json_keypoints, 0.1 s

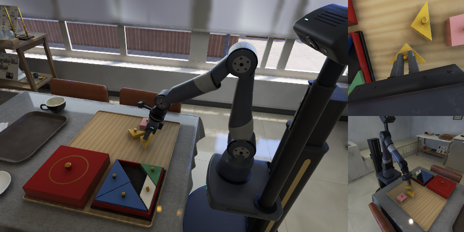R 485 -22 823, 38 3 -93, 7 -100 0, 13. Base. Camera 246 721 1496, 12 -80 -58, -98 -18 4
{"arm": {"points": [439.7, -24.7, 934.0, 483.7, -5.4, 822.8, 486.1, -38.0, 822.9]}, "base": [0.0, 0.0, 0.000]}

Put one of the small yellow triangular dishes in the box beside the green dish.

{"arm": {"points": [435.8, 1.4, 966.8, 480.1, 15.0, 855.7, 481.8, -4.9, 855.7]}, "base": [0.1, 0.0, 0.000]}
